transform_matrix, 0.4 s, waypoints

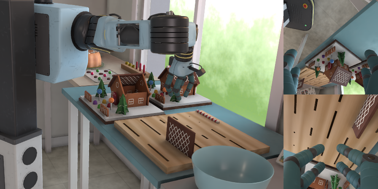R 320 -378 999, 18 12 -97, -97 21 -16, 19, tips 19 -18 131, 19 18 131, -19 18 131, -19 -18 131. L 383 308 1045, 11 -43 -90, 97 23 1, 112, tips 19 66 131, 19 -66 131, -19 -66 131, -19 66 131. Base. Camera -783 -903 1352, 82 50 -29, 54 -84 6
right matrix: -0.183 -0.966 0.185 0.320 -0.970 0.207 0.124 -0.378 -0.158 -0.156 -0.975 0.999; gripper: 0.019; thumb: 0.019 -0.018 0.131; index: 0.019 0.018 0.131; middle: -0.019 0.018 0.131; ring: -0.019 -0.018 0.131
left matrix: -0.203 0.974 0.106 0.383 0.874 0.229 -0.429 0.308 -0.442 0.006 -0.897 1.045; gripper: 0.112; thumb: 0.019 0.066 0.131; index: 0.019 -0.066 0.131; middle: -0.019 -0.066 0.131; ring: -0.019 0.066 0.131
base: 0.000 0.000 0.000

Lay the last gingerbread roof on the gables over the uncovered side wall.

right matrix: -0.461 -0.887 0.034 0.248 -0.887 0.461 0.013 -0.435 -0.027 -0.024 -0.999 0.983; gripper: 0.020; middle: -0.019 0.019 0.131
left matrix: -0.203 0.973 0.107 0.383 0.873 0.229 -0.430 0.308 -0.443 0.006 -0.897 1.045
